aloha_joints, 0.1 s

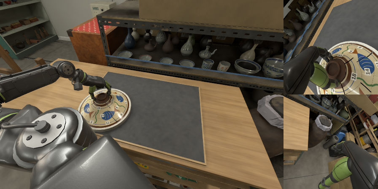R joints 45 94 -4 129 96 -91 39, 331 -353 363, 0 0 -100, 100 0 0, 96, tips 15 -12 123, 21 106 124, 4 106 125, -13 107 122, -28 104 102. L joints 93 128 -103 115 101 -48 -29, 237 529 121, -2 0 -100, -99 17 2, 61, tips 15 -9 125, 24 -84 125, 6 -84 125, -10 -41 63, -22 -40 56. Torso joints 421. Base. Head 46 46. Camera 75 58 592, 49 50 -72, 71 -70 0
[1.624, 2.230, -1.800, 2.011, 1.755, -0.845, -0.506, 0.63, 0.015, -0.009, 0.125, 0.024, -0.084, 0.125, 0.006, -0.084, 0.125, -0.010, -0.041, 0.063, -0.022, -0.040, 0.056, 0.794, 1.637, -0.072, 2.253, 1.671, -1.589, 0.676, 1.00, 0.015, -0.012, 0.123, 0.021, 0.106, 0.124, 0.004, 0.106, 0.125, -0.013, 0.107, 0.122, -0.028, 0.104, 0.102, 0.421, 0.000, 0.000, 0.000, 0.795, 0.800]

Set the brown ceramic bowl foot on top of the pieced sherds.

[1.621, 2.232, -1.787, 2.016, 1.758, -0.853, -0.501, 0.63, 0.015, -0.009, 0.125, 0.024, -0.085, 0.125, 0.006, -0.085, 0.125, -0.010, -0.041, 0.065, -0.022, -0.040, 0.058, 0.794, 1.638, -0.072, 2.252, 1.672, -1.589, 0.676, 1.00, 0.015, -0.012, 0.123, 0.021, 0.106, 0.124, 0.004, 0.106, 0.125, -0.013, 0.107, 0.122, -0.028, 0.104, 0.102, 0.421, 0.000, 0.000, 0.000, 0.793, 0.800]
